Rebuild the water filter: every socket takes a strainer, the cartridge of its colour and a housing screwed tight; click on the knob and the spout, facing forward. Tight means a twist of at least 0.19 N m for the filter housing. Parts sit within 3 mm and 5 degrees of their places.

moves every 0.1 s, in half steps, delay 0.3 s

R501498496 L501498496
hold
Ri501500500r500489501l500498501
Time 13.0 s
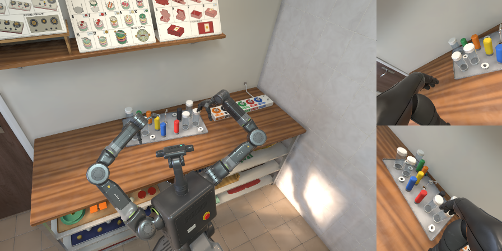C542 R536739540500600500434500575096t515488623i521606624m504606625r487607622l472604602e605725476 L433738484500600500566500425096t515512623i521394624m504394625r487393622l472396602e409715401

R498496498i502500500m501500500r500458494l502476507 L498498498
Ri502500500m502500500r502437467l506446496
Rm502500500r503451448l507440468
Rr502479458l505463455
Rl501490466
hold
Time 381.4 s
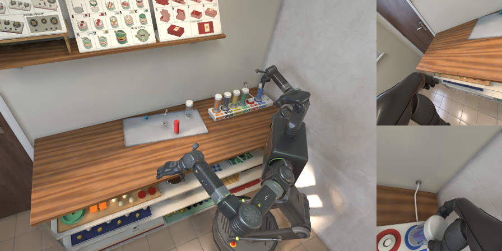C542 R668760670499600500531501595051t515514624i523579625m506580625r490543556l478542551e696731579 L490737416500600500595500470096t515512623i521394624m504394625r487393622l472396602e560703347

R498500498498608498500
R497500497498588498500i499491499
R497500497500556498500
R497500497500526500500
R498500498500508500500
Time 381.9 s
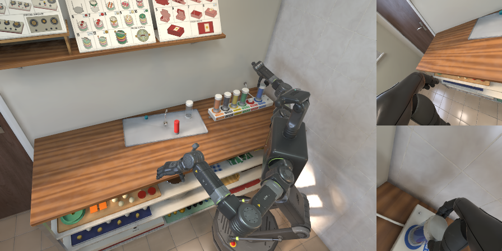C542 R669760670499600500597501524051t515513624i523579625m506579625r490543556l478542551e673719591 L490737416500600500595500470096t515512623i521394624m504394625r487393622l472396602e561703347

hold
hold
R498500498500496500500t500510499i499494499m500495499
R497500497500494500500t500502500i500499500m500499500
R498500498500492500500t500499500i500501500m500501500
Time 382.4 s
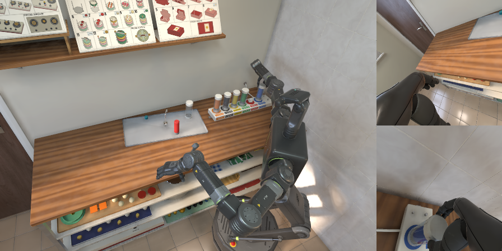C542 R669760670500600500600500499051t516514624i524579625m506580625r490543556l478542551e661716593 L490737416500600500595500470096t515512623i521394624m504394625r487393622l472396602e561703347

R498500498500492500500t499498500i500501500m500501500
R498498500500492500500t499498500i500502500m500502500
R498496500500488500500t500498500i500502500m500503500
R498496498500468500500t500496500i500504500m500504500
R498498498500442500500t500497500r500499501l500500501
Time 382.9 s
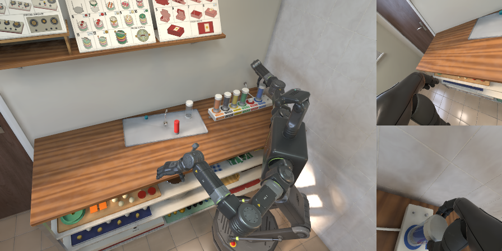C542 R669761670500600500600500503055t516511624i524581625m506581625r490543556l478542551e665717593 L490737416500600500595500470096t515512623i521394624m504394625r487393622l472396602e561703347

R500498498502412500500m500501500r500498503l500499503e603546462
R500496498502392502500r500497504l501497504
R500496498500382502500r500499506l500499504
R498496500500378500500t499500500r500499504l500499502e582546445
R498496500502378500500l500500502
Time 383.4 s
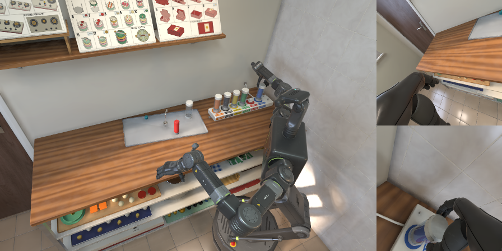C542 R668761670500600499592500540063t516508625i524585625m506585625r490542557l478541552e678722589 L490737416500600500595500470096t515512623i521394624m504394625r487393622l472396602e561704347

R496496499502382500500r500500502
R498496500502388500500t500501500r500500502l501500502
R496498499500394502500r500500502e517484489
R498496500500398502500r500500502l500500502
R498494500502400502500l500500502
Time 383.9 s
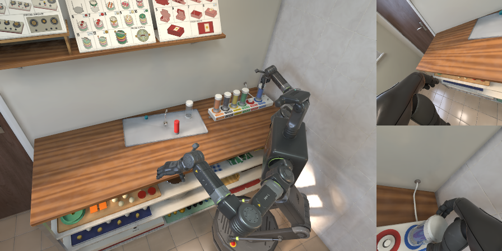C542 R668760670501600499514501599063t515508624i524585625m506585625r490540563l478539556e698732577 L490737416500600500595500470096t515512623i521394624m504394625r487393622l472396602e561703347

R496494501502404502500
R496496501502414500500
R494496499500428500500
R495498497500456500500
hold
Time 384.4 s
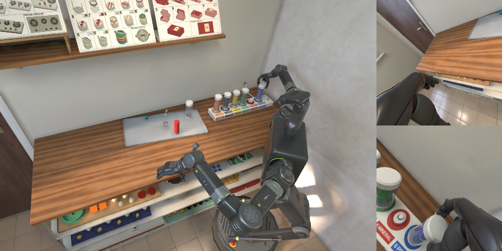C542 R669760670500600500433500574062t515508624i524585625m506585625r490540566l478539559e695728580 L490737416500600500595500470096t515512623i521394624m504394625r487393622l472396602e561704347

hold
R500498498500500498500
hold
hold
Rt500505500i500495500m500495500
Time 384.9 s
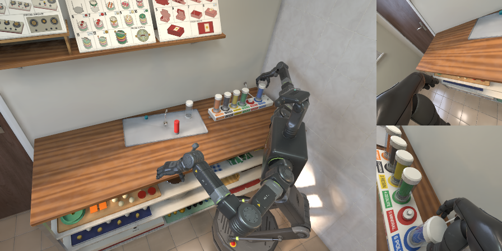C542 R668760670500600500412500548062t515508624i524585625m506585625r490540566l479539559e685723586 L490737416500600500595500470096t515512623i521394624m504394625r487393622l472396602e561704347

hold
Rt500499500i500495500m500495500
Rt500499500i500495500m500495500
Ri500495500m500495500
Rt500501500i500499500m500500501
R498496498t500507500i500498500m500499500r500500499
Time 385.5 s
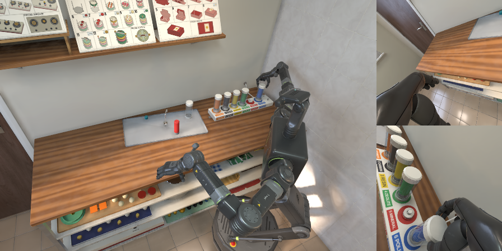C542 R668760670500600500412500548056t515510625i524581625m506581625r490540566l479539559e684723586 L490737416500600500595500470096t515512623i521394624m504394625r487393622l472396602e561704347

Rt501514499i499496499m500496499r500500497l501500497
Rt501517498i499493499m500493498
Rr500500497
R498496500500514500500t501516498i499490499m500490498r500500497l500500498
R498496500500538500500r500500497l500500498
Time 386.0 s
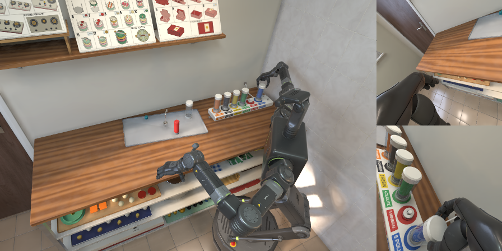C542 R668760670500600500412500548052t515511624i524578625m506578625r490540564l479539558e684723586 L490737416500600500595500470096t515512623i521394624m504394625r487393622l472396602e561704347

R498496498500562500500m500491498r500500497l501501498
R498498498500582500500t501517498r500500497l501501498
R498498498500592500500e552520459
R498498498500600500500r500501498l500500498
R498498498500602500500e518500484
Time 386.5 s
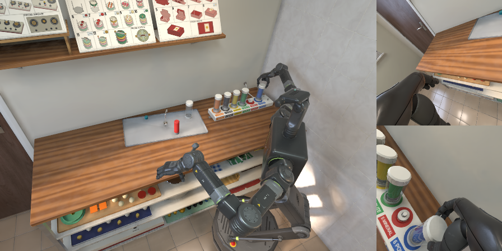C542 R668760670500600500430500571051t515511624i524578625m506577625r490540560l479540554e692727582 L490737416500600500595500470096t515512623i521394624m504394625r487393622l472396602e561704347

R498498498500606500500
R498498498500612500500r499501499l500501499e477484521
R497498497498618500500
R497498497498620500500
R497498497498624498500r500501499l500501499
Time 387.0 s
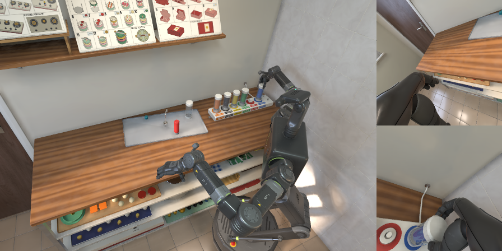C542 R669760671499600500508500600051t514512624i524578625m506578625r491541557l479540552e700728576 L490737416500600500595500470096t515512623i521394624m504394625r487393622l472396602e561703347

R497498497498624498500
R497498497498620498500
R495498495498600500500
R495498497498580500500t504517499r500501500
R495496497498548502500
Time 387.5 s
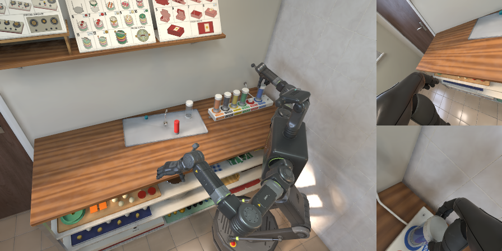C542 R669761670499600501585500553051t514512624i524578625m506578625r490542556l478542551e684721587 L490737416500600500595500470096t515512623i521394624m504394625r487393622l472396602e561703347

R495496497498522500500
hold
R497498497
hold
R495498497500498502500t502509499i499495499m500495499
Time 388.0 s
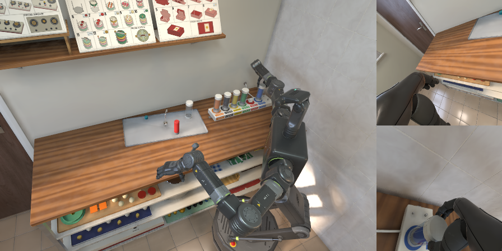C542 R669761670500600500600500499051t514512625i524578626m506578625r490543556l478542551e662717593 L490737416500600500595500470096t515512623i521394624m504394625r487393622l472396602e560703347

R495498497500496502500t500501500i500499500m500499500
R496498499500494500500t500499500i500501500m500501500
R496498499498492500500t499498500i500501500m500501500
R497498497498492500500t500498500i500501500m500502500
R497496497500492500500t500497500i500502500m500502500
R498496498500480500500t500497500i500505500m500505500r500499502l500499501
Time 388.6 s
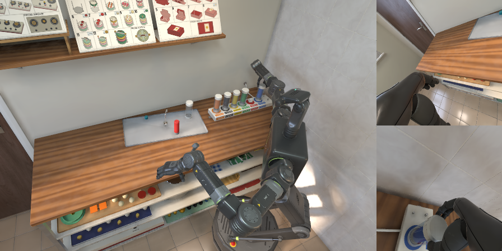C542 R669761670500600500600500501054t515511625i524580626m506579626r490543556l478542551e664717593 L490737416500600500595500470096t515512623i521394624m504394625r487393622l472396602e561703347

R498496498500456502500t500498500i500505500m500505500r500499504l501498505
R500498498500428502500t500500499i500503500r500497505l500498504e593524470
R500498498500404500500m500501500r500498506l500500504
R500498498500390500500i500499500m500499500r500500504l500499504e606536448 Le500500500
R498496498500382500500t500500501r500501503l501499504
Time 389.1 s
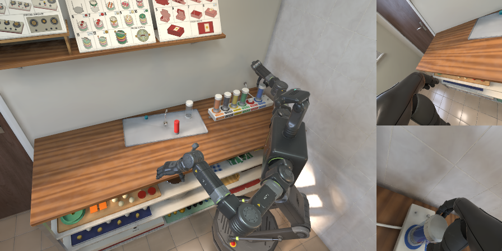C542 R668761670500600500598500518063t515508625i524585626m506585626r490542558l478541552e671718592 L490737416500600500595500470096t515512623i521394624m504394625r487393622l472396602e561703347

R498498500500378502500t500500501r500500502
R498498500502382502500
R498496500502386502500r500500501l500500501
R496496499502394500500r500500501e528502478
R498496502502402500500
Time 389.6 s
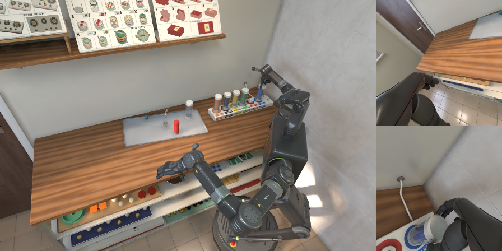C542 R668761670501600499545501589063t515508625i524585626m506585626r490541565l479539559e695725580 L490737416500600500595500470096t515512623i521394624m504394625r487393622l472396602e561704347

R498496502502404502500
R498498500500404502500
R496498499500408500500
R496496499500418500500
R496496499502432500500
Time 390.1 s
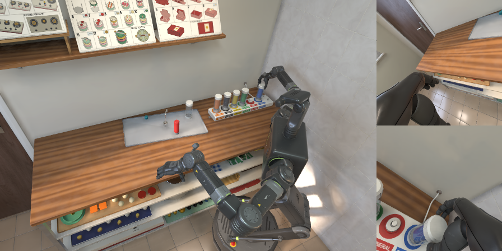C542 R668761670501600500466501594062t515508625i524585626m506585626r490540566l479539560e700727576 L490737416500600500595500470096t515512623i521394624m504394625r487393622l472396602e561703347

R495496497502458500500
R497498497
hold
hold
Rt500499500m500499500
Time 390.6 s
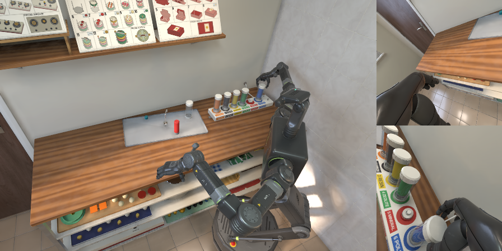C542 R668760670499600500413499549062t515508625i524585626m506585626r490540566l479539560e686723586 L490737416500600500595500470096t515512623i521394624m504394625r487393622l472396602e561703347

Rt500503500i500495500m500495500
hold
Ri500495500m500495500
Rt500499500i500495500m500495500
Ri500495500m500495500
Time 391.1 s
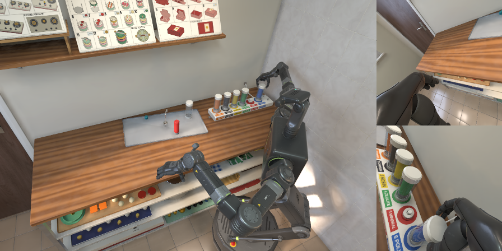C542 R668761670500600500412500548061t515508625i524584626m506584626r490540566l479539560e685722586 L490737416500600500595500470096t515512623i521394624m504394625r487393622l472396602e561703347

Ri500499500m500498500
Rt501506500i499498500m500497499r500500499l500500499
Rt501513499i499495499m500495498r500500497l501500497
Rt501517499i499492499m500493498
Rr500500497l501501497
R498496498500516500500t501516498i499490499m500490498r500500497l501500497
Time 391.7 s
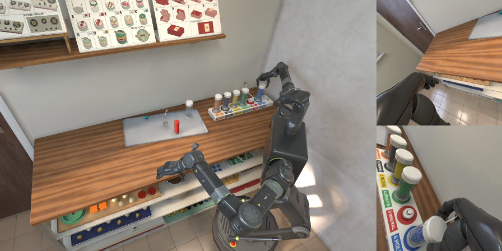C542 R668761670500600500412500548054t515509625i524578626m506577626r490540566l479539560e685722586 L490737416500600500595500470096t515512623i521394624m504394625r487393622l472396602e561703347

R498496500500542500500l500500498
R500498498500568500500r500500497l500500498
R500498498500586500500e566518453
R499498496500596500500t501517498r499500497l500501498
R499498496500600500500e532500475
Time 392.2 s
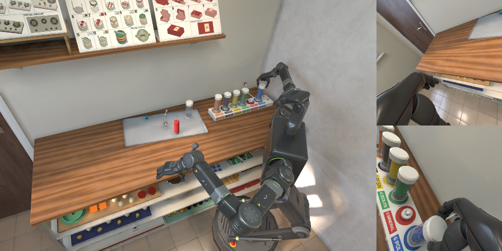C542 R668761670500600500416500554051t515511625i524577626m506577625r491540561l480539555e690724583 L490737416500600500595500470096t515512623i521394624m504394625r487393622l472396602e561703347

R499498496500598500500
R498498498500602500500t503516498r500501499l500501499
R498498498498610500500e474480525
R498498498498618500500
R497498497498622500500i499490498r500501499l500501499
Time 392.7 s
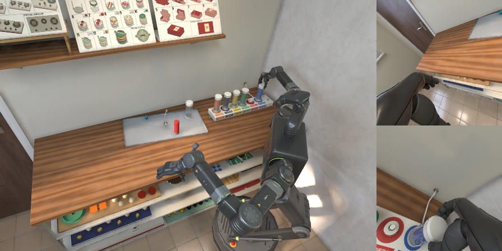C542 R668761671500600500483500599051t513512624i524577626m506577625r490540558l479540552e702726575 L490737416500600500595500470096t515512623i521394624m504394625r487393622l472396602e561704347

R497498497498624498500
R497498497498626498500
R495498495498620498500r500502499
R495498495498600500500
R495498497498576500500
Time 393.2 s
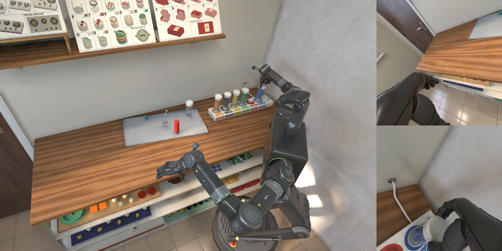C542 R669761671499600501573500569051t514511624i524577625m506577625r490542557l478542551e690721584 L490737416500600500595500470096t515512623i521394624m504394625r487393622l472396602e561703347

R495498497498544500500
hold
hold
hold
R495496497500496502500t502512499i499494499m500494498
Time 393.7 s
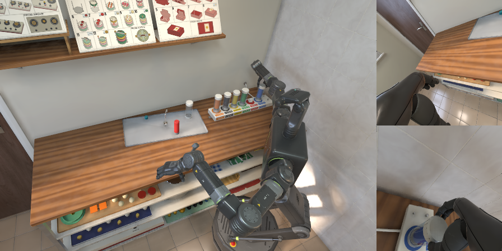C542 R669761670500600500600500500051t514511624i524577625m506577625r490543556l478542551e663718593 L490737416500600500595500470096t515512623i521394624m504394625r487393622l472396602e561703347

R495496497500494502500t501503500i500498500m500498500
R495498497498492502500t500499500i500501500m500501500
R494498499498492500500t499498500i500501500m500501500
R494498499500492500500t499498500i500501500m500501500
R496498499500488500500t499497500i500501500m500502500
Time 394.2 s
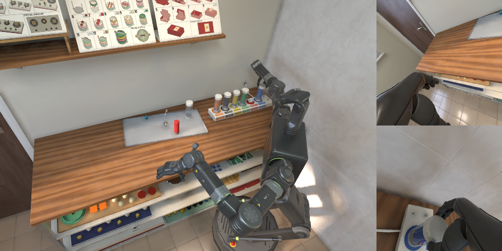C542 R669761670500600501600500500052t514511624i524578625m506577625r490543556l478542551e664718593 L490737416500600500595500470096t515512623i521394624m504394625r487393622l472396602e561703347

R496498499500466502500t500496500i500505500m500506500r500499502l500499501
R498498500500440500500t501499500i500506500m501507500r500498504l500498504
R500496498500412500500r500496505l501497504e611516462
R501496496500394500500i500501500m500501500r500499506l501499505
R501496496500382502500t501501500e609522445
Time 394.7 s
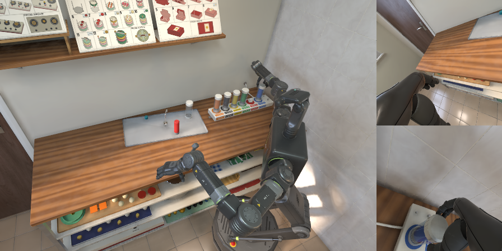C542 R668761670500600500598500519062t514507624i524583625m506584626r490543557l478541551e669718592 L490737416500600500595500470096t515512623i521394624m504394625r487393622l472396602e561703347

R498496498500378502500m500499500r500501503l500500503
R498498500500378502500i500499500r500500502
R498498500502380500500r500500502l500500502
R498496500502388500500
R498496500502398502500r500499501
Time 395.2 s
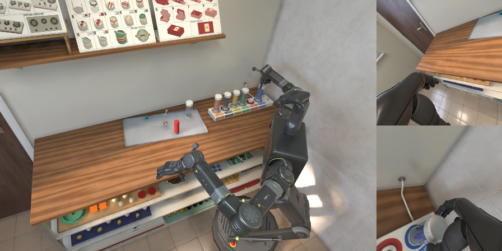C542 R668761670500600499544501590064t515508624i524586625m506586626r490541564l478539558e694722581 L490737416500600500595500470096t515512623i521394624m504394625r487393622l472396602e561703347

R498496502502402502500
R498496502502404502500
R496496499500406500500
R496496499500412500500
R496498499502424500500
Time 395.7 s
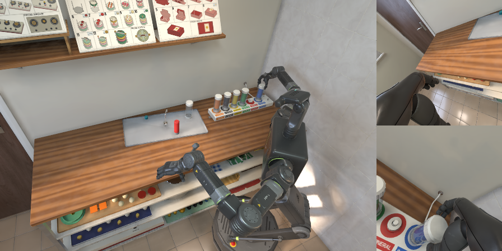C542 R668761670500600500456500590063t515508624i524585625m506586626r490540566l478539559e701725576 L490737416500600500595500470096t515512623i521394624m504394625r487393622l472396602e561704347

R496498499502450500500
R497498497
hold
R500496498500500498500t500501500
hold
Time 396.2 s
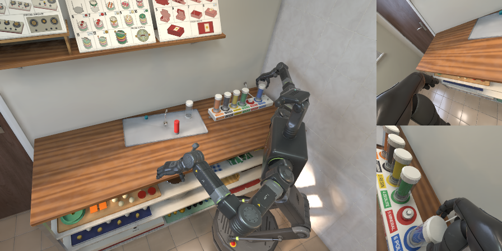C542 R668761670499600500413499549063t515508624i524585625m506586626r490540566l478539559e686723585 L490737416500600500595500470096t515512623i521394624m504394625r487393622l472396602e561704347

hold
R497498497
hold
R498498498
Rt500505500i500495500m500495500
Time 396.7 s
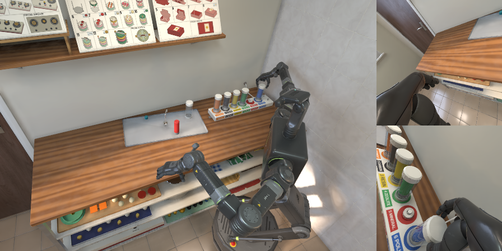C542 R668761670500600500412500548063t515508624i524585625m506586626r490540566l478539559e685722586 L490737416500600500595500470096t515512623i521394624m504394625r487393622l472396602e561704347

hold
Rt500505500i500495500m500495500
Rt500499500i500495500m500495500
Ri500495500m500495500
Ri499500500m500494500
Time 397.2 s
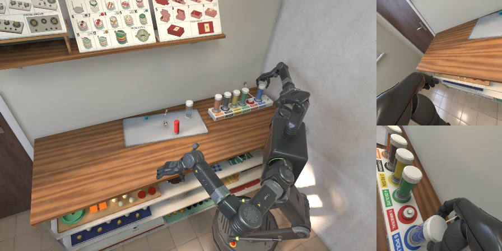C542 R668761670500600500412500548056t515510624i524581625m506582626r490540566l478539559e686722586 L490737416500600500595500470096t515512623i521394624m504394625r487393622l472396602e561704347

Rt500507500i500499500m500499499
Rt501515499i500496499m500497498r500500498l501500498
Rt501520498i500492499m500494498r500500497
Rt501517498r500500497l501500497
R496496499500512500500t501517498i499491499m500491498r500500497
R498496500500538500500r500500497l500500498
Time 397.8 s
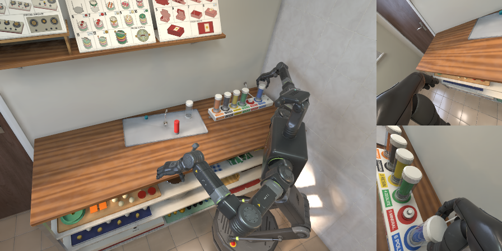C542 R668761670500600500412500548053t515511624i524578625m506578625r490540565l479539559e686722586 L490737416500600500595500470096t515512623i521394624m504394625r487393622l472396602e561704347

R498498500500562500500r500500497l500500498e565528459
R498498498500580500500
R498498498500590500500r500500497l500501498
R498498498500596500500e537496472
R497498497500596500500t502517498r500501498l500501498
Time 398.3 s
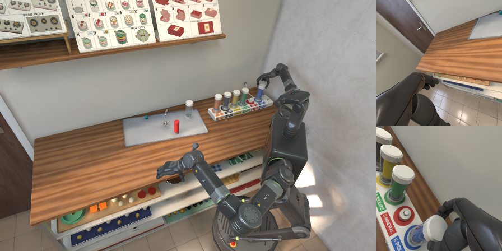C542 R668761670501600500425501566051t515512624i524577625m507578625r491540561l479540555e693725581 L490737416500600500595500470096t515512623i521394624m504394625r487393622l472396602e561703347

R497498497500598500500e502490500
R498498498500602500500
R498498498500608500500t504517498r499501499l500501499
R497498497500616500500
R497498497498622500500
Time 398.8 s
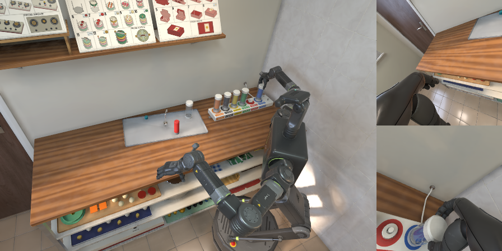C542 R668761670500600500495500600051t514512624i524578625m507578625r491540558l478541552e702724575 L490737416500600500595500470096t515512623i521394624m504394625r487393622l472396602e561704347

R497498497498626500500r500502499l500500499
R497498497498626498500
R497498497498610498500
R497498497498590500500
R497498497498558500500
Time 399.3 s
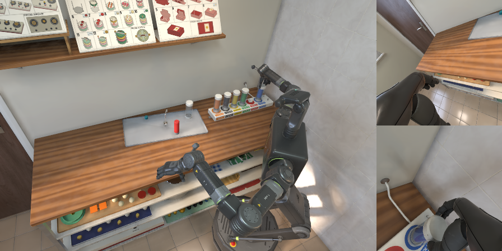C542 R669761670499600500580501560051t515512624i524578625m507578625r490542556l478542551e687720585 L490737416500600500595500470096t515512623i521394624m504394625r487393622l472396602e561704347

R497498497498530500500
hold
R497498497
hold
Rt503512499i499494499m500494499
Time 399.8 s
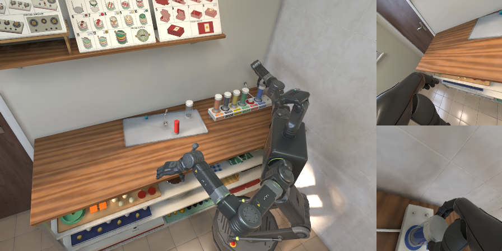C542 R669761670500600500600500500051t514512624i524578625m506578625r490543556l478542551e663718593 L490737416500600500595500470096t515512623i521394624m504394625r487393622l472396602e561704347

R497498497498498502500t501503500i500498500m500498500
R497498497498494502500t500499500i500501500m500501500
R497498497500492502500t500499500i500501500m500501500
R497498497500492500500t500498500i500502500m500502500
R497498497500492500500t500497500i500502500m500502500
R497498497500486500500t500496500i500506500m500505500r500499502l500499501
